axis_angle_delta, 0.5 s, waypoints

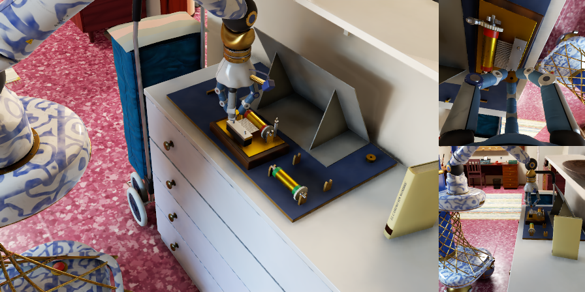R 566 96 103, 1 1 -100, -100 -8 -1, 17, tips 0 -17 146, 14 8 146, -14 7 146. Base. Camera 292 -791 801, 20 73 -66, 97 -24 3

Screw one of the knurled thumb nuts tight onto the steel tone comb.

position: -0.1 0.3 -1.0; gripper: 0.2; thumb: 0.0 1.1 -0.5; index: -1.5 -0.8 -0.8; middle: 1.4 -0.9 -0.8
base: 0.0 0.0 0.0
